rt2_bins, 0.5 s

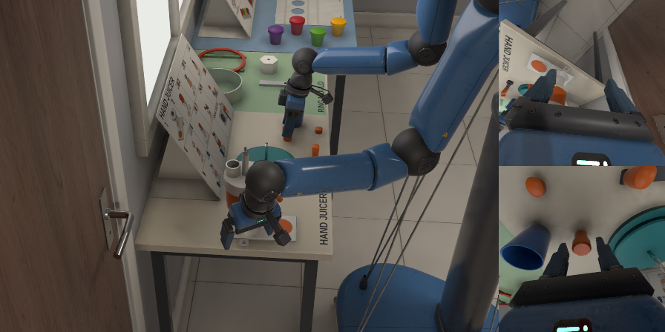R 418 -279 825, 18 -1 -98, 5 100 0, 52. L 525 289 943, 15 -30 -94, 89 45 0, 92. Base. Camera 510 1350 1984, 1 -78 -63, -100 -2 1

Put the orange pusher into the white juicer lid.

0 128 128 132 128 128 128 255 128 128 128 128 128 128 7 128 128 128
